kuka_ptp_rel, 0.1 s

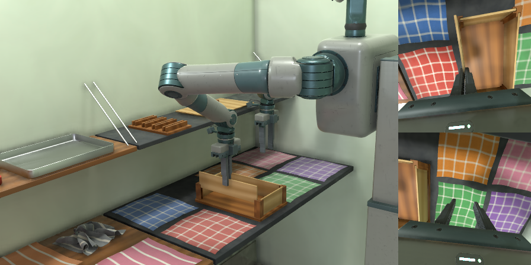R joints 73 49 -94 108 -106 77 -119, 550 -272 157, 0 0 -100, 0 -100 0, 55. L joints 90 22 -125 111 76 -57 92, 503 92 123, 1 0 -100, -1 -100 0, 5. Torso joints 813. Base. Camera -551 1476 816, 63 -73 -27, -77 -64 -4

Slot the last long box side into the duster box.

L: PTP_REL {A1 -0.24, A2 -0.03, A3 -0.05, A4 -0.24, A5 -0.16, A6 0.10, A7 -0.07}
L: GRIP(0.0)
